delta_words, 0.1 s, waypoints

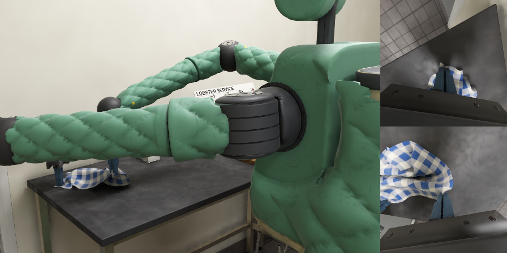R -267 490 1304, 0 100 -1, 93 0 -37, 2. L -483 569 1378, 0 100 0, -2 0 100, 2. Base. Camera 583, 0 25 97, 100 1 0

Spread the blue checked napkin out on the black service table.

R right 6 up 7 tipaway 0 close 2 L left 2 up 21 near 4 tipaway 0 open 3 B500500500
